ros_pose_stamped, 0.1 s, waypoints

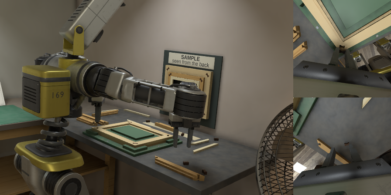R 325 -326 938, 0 1 -100, 84 -55 0, 42. L 264 133 939, 0 0 -100, -70 -71 0, 19. Base. Camera -638 -1091 1339, 69 70 -19, 72 -69 7
right_pose: {position: {x: 0.3245, y: -0.3262, z: 0.9377}, orientation: {x: -0.880, y: -0.476, z: -0.001, w: 0.003}}
right_gripper: {position: 0.0424}
left_pose: {position: {x: 0.2642, y: 0.1328, z: 0.9393}, orientation: {x: -0.925, y: 0.380, z: 0.000, w: 0.001}}
left_gripper: {position: 0.0187}
base: {forward: 0.0000, left: 0.0000, turn_left: 0.000}

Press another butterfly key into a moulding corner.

right_pose: {position: {x: 0.3315, y: -0.3474, z: 0.9347}, orientation: {x: -0.873, y: -0.487, z: -0.001, w: -0.001}}
left_pose: {position: {x: 0.2649, y: 0.1332, z: 0.9381}, orientation: {x: -0.927, y: 0.374, z: -0.001, w: 0.000}}
left_gripper: {position: 0.0000}
base: {forward: -0.0004, left: 0.0001, turn_left: 0.000}
